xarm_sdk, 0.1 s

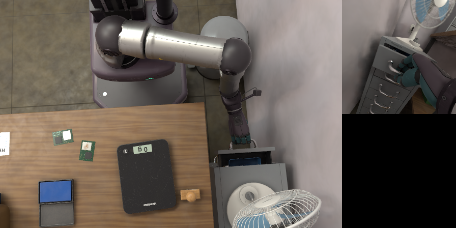R 372 466 30, 51 30 -81, 85 0 53, 3, tips 15 38 124, 21 61 126, 4 52 126, -12 52 122, -28 63 110. Camera 422 146 1250, -14 1 -99, 6 100 0
arm.set_servo_cartesian([372.1, 465.5, 30.2, 146.8, -14.5, 99.3])
arm.set_gripper_position(30)
arm.move_thumb(15.0, 38.0, 124.3)
arm.move_index(21.4, 61.0, 125.8)
arm.move_middle(4.2, 51.9, 125.7)
arm.move_ring(-12.5, 52.4, 122.0)
arm.move_little(-28.1, 62.6, 109.7)

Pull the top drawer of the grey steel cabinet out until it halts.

arm.set_servo_cartesian([303.3, 466.4, 29.4, 146.9, -14.4, 99.1])
arm.set_gripper_position(0)
arm.move_thumb(15.0, 42.0, 124.3)
arm.move_index(21.2, 59.4, 125.8)
arm.move_middle(4.3, 50.7, 125.4)
arm.move_ring(-12.4, 52.1, 122.0)
arm.move_little(-27.9, 60.4, 109.4)
